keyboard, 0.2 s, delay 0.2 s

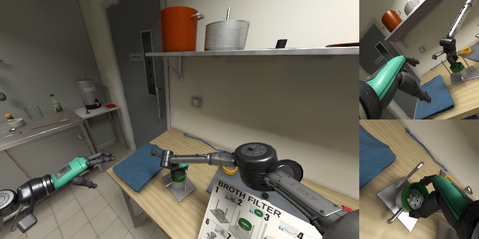R -7 587 466, 1 100 -3, 56 2 83, 83, tips 15 -1 124, 24 98 125, 6 97 125, -10 43 56, -22 42 51. L -301 398 323, 42 74 53, -45 68 -58, 96, tips 15 12 123, 24 -105 124, 6 -106 125, -10 -40 66, -21 -39 60. Base. Camera 683, 0 46 89, 100 0 0

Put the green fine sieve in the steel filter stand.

R> z6 thumb 0 -2 0 index 0 3 0 middle 0 2 0
